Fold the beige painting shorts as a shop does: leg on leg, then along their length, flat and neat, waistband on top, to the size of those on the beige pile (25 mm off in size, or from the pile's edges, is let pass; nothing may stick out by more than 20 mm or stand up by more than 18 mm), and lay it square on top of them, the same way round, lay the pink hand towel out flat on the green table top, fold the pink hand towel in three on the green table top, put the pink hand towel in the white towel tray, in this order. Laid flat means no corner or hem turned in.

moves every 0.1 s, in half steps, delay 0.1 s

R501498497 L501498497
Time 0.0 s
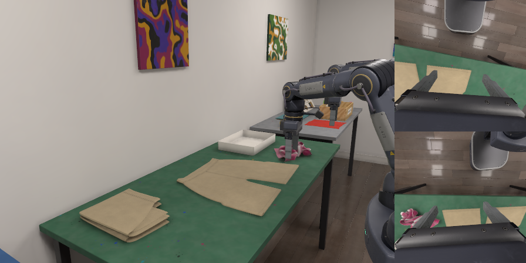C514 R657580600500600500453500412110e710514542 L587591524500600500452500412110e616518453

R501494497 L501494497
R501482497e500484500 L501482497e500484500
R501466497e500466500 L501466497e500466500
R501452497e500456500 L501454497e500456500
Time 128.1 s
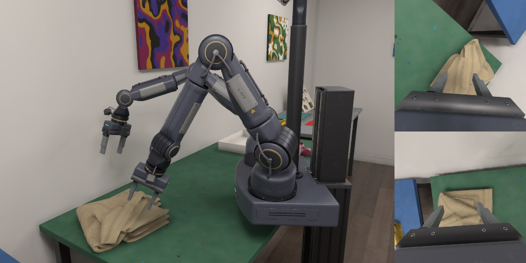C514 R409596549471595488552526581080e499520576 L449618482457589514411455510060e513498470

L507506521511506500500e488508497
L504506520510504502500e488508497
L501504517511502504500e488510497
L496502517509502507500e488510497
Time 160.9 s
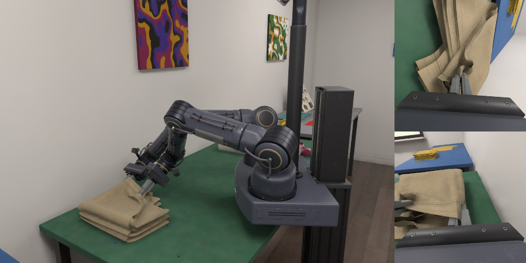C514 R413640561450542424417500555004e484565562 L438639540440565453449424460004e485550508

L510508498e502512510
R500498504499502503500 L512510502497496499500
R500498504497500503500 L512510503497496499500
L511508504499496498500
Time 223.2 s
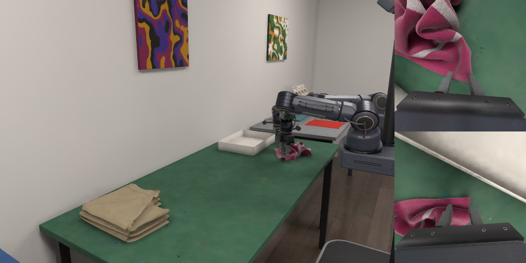C514 R627646727500600500507500600038e657565658 L626646679500600500528500404039e605556611

R502510499 L502512506
R502506499 L503510507
R502508499 L502510506
R502508499 L502510506
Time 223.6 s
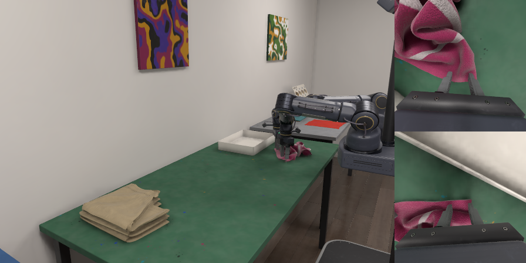C514 R627650727500600500507500600038e657567659 L626650680500600500528500404039e605558612

R502506499 L502510506e501518506
R502504499
L503500501500500500497
L502500499500500500509
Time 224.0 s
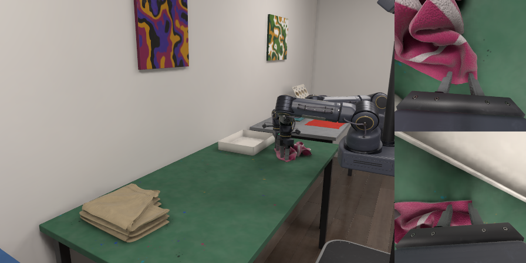C514 R627651727500600500507500600038e657568659 L626652681500600500528500404039e605560613

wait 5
R502502499
L502502499
R502504499 L502504499
hold
hold
hold
R502504499 L502504499
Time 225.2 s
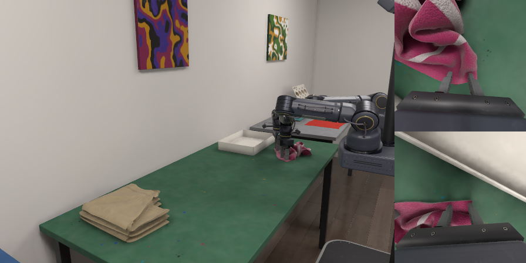C514 R627652727500600500507500600038e657568659 L626652681500600499528499404038e605561613

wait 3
R502504499500500500493 L503504501503500501493
R500504496 L502504504
R501504493501500502490 L500504504500500500490
R501504493 L500504504
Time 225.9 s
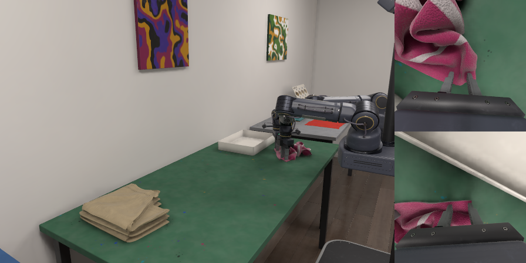C514 R626652727500600499507501600029e657568660 L626652682500600500528500404028e605561613

R502504495502502499494 L500502504501500502494
L500504504503500501500
R502504495500500500496 L500504504502500499495
R501504493 L500502504
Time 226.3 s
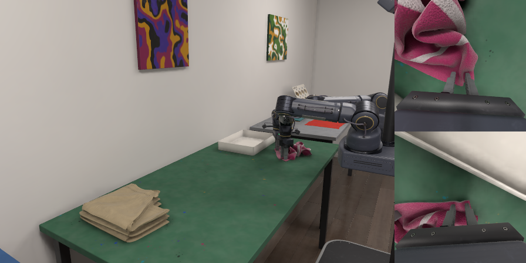C514 R626652726500600500508500600018e657568658 L626652682500600500528500404018e606561614

R501506493500500500495 L500504504501500502495
R503504492 L500504504
R501504493500500500496 L501504506500500500495
R501506493 L501502506
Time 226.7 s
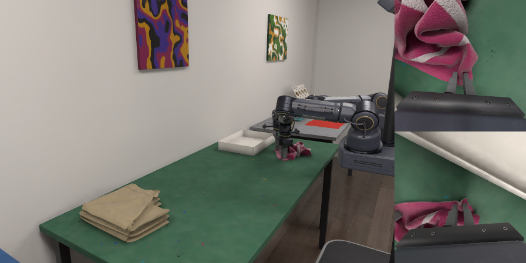C514 R626652725500600500507500600010e657568657 L625652683500600500528500404009e606561615

R501504493501500502497 L500504504502500499497
R501504491 L500504504
L501502502501500502500
L501504502
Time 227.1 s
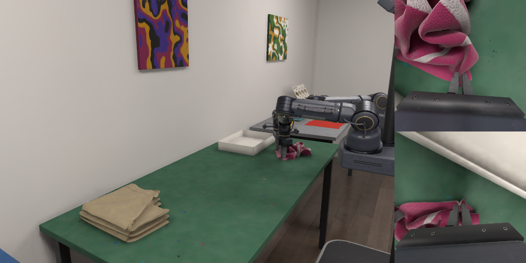C514 R626652724500600500507500600007e657567656 L625652684500600500528500404007e606561615

hold
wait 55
R504496498498500501500 L500496500503502501500
R504488498496500502500 L500486500503506503500
R506476498493498505500 L502474499505512507500
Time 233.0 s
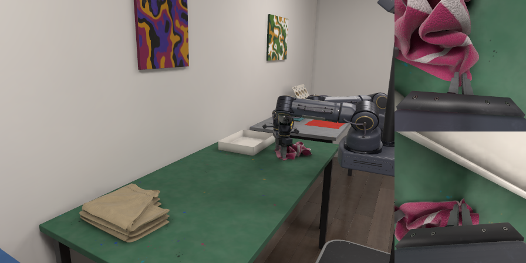C514 R626651724499600500507500600006e657567656 L625652685500600500528500404007e606561615

R508464499492498508500 L504462498506516508500
R509450501493500509500 L504450498506518508500
R512442502495504509500 L504442498507520510500
R513438501496506511500 L504438498505518511500
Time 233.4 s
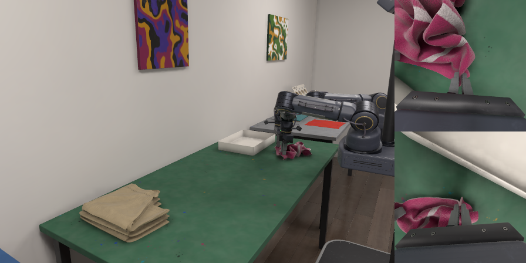C514 R627644724495600495506505600005e657560657 L625644684495600504517505402007e606555613

R517436499496508511500e507462495 L506436499505516511500
R519434498496508511500 L511434500506516508500
R521434498496508511500 L511434500506516508500
R521432498496508511500 L510432498505516511500e506464484
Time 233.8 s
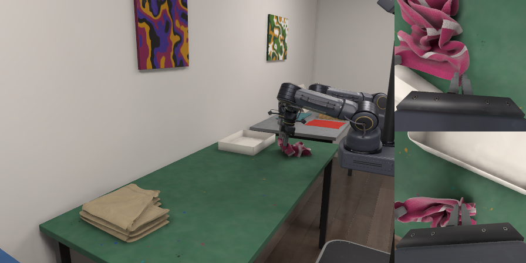C514 R631630724487599492511509599005e659551656 L626630684488599510503510401006e607545610

R520430496495508509500 L508430499505518511500
R517432495496510511500 L506432499504516509500
R517434493498510510500e517460488 L504432498504514509500
R514432492500510511500e516464482 L502432499505512511500
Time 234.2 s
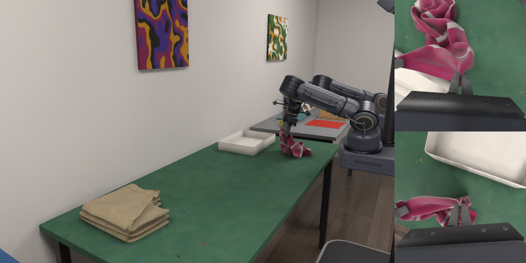C514 R634617723480597491516513598005e663539654 L627617684483597515491514401006e609536606

R514432492500510511500e518464481 L501432497505510511500
R513434490500512511500 L500434496504510509500
R511432491502512510500 L498434494504510509500
R511432491502510510500 L498434494504508509490
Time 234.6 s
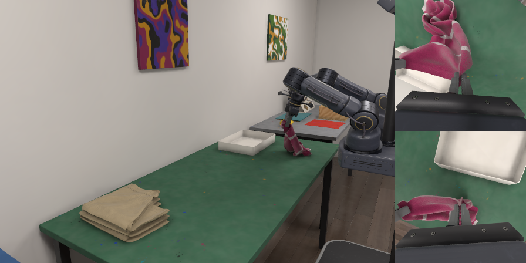C514 R637601722470595493524515596005e667531650 L627601684476595520480516403006e612527601

R511434489502510510500e523472477 L499434494504508509500
R511432489502512510500e522474475 L499432492505510511500
R511434489502512510500e522474475 L496432491505510511500
R511432489502510510500e525474476 L497432493504510509500
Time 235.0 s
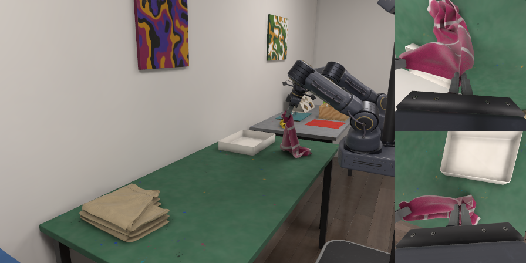C514 R639586719462593497530515594005e673523644 L627586682471592525472517405005e616520596

R511434489502510510500e525478478 L499434492504510509500
R508434488502510510500e525478478 L497434493504510509500
R508432488502512510500e525478478 L496432491505510511500
R508434488502510510500e524482479 L498434490505508511500
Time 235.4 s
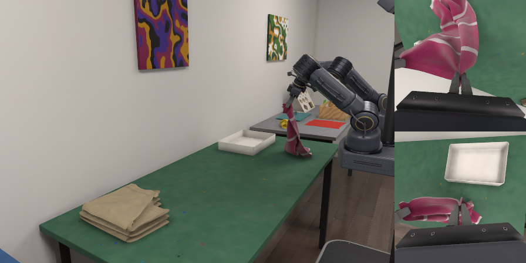C514 R641572717455589502536516592005e678518638 L626572681467589531464518408005e619514589

R509434490502510510500e524484479 L499434492504506509500
R508434488504508509500e522486480 L497432493503506507500
R507432486503508507500e522488480 L497432493503506507500
R505434487503508507500e521490482 L498434490506506508500
